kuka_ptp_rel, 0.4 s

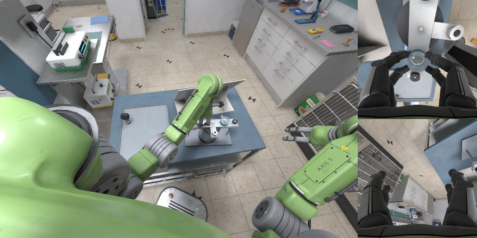R joints 20 -26 85 77 125 141 15, 494 -351 341, 41 -15 -90, 3 99 -15, 126, tips 18 -74 147, 18 74 147, -18 74 147, -18 -74 147. L joints -16 -3 59 60 110 159 157, 505 71 205, -1 0 -100, -87 -50 1, 34, tips 18 24 147, 18 -26 146, -18 -25 147, -18 26 146. Torso joints 847. Base. Head 23 57. Camera 98 27 830, 50 21 -84, 39 -92 0

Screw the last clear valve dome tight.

R: PTP_REL {A1 -0.02, A2 0.07, A3 -0.03, A4 -0.06, A5 0.00, A6 -0.02, A7 0.02}
L: PTP_REL {A1 -0.08, A2 0.20, A3 -0.53, A4 0.45, A5 -0.18, A6 0.03, A7 1.18}
L: GRIP(11.2)
L: SET_thumb({thumb_x 0.0, thumb_y -7.8, thumb_z -2.7})
L: SET_index({index_x 0.0, index_y 8.1, index_z -2.8})
L: SET_middle({middle_x 0.0, middle_y 9.8, middle_z -3.7})
L: SET_ring({ring_x 0.0, ring_y -8.2, ring_z -2.8})
